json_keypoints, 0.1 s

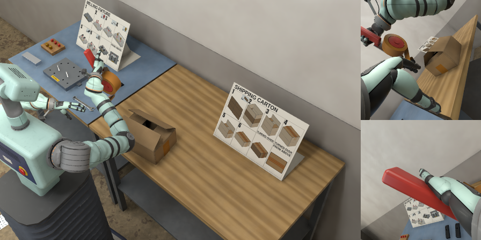R 520 177 394, 24 97 3, 97 -24 4, 0, tips 53 81 65, 18 32 65, 4 34 61. L 368 202 128, 36 -46 -81, -47 66 -58, 81, tips 12 11 103, 18 -89 104, 3 -89 105. Base. Camera -476 -1155 1643, 53 43 -73, 59 -81 -5
{"right": {"points": [490.7, 60.9, 389.8, 510.1, 179.7, 393.4, 529.5, 174.8, 394.2], "thumb": [53.5, 81.0, 65.5], "index": [18.1, 32.4, 65.3], "middle": [3.9, 34.0, 60.7]}, "left": {"points": [324.7, 256.9, 226.1, 344.1, 235.5, 99.2, 391.7, 168.9, 157.6], "thumb": [12.5, 10.6, 103.0], "index": [17.7, -89.2, 104.2], "middle": [3.4, -89.4, 105.3]}, "base": [0.0, 0.0, 0.000]}

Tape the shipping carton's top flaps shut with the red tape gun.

{"right": {"points": [494.5, 8.1, 405.0, 504.6, 127.9, 411.6, 524.3, 124.6, 412.1], "thumb": [53.8, 79.6, 66.8], "index": [17.9, 32.8, 58.7], "middle": [4.2, 35.6, 54.3]}, "left": {"points": [314.2, 245.7, 231.1, 346.4, 217.0, 108.4, 396.6, 161.6, 175.7], "thumb": [12.5, 10.7, 103.0], "index": [17.6, -89.3, 104.2], "middle": [3.6, -89.0, 105.3]}}
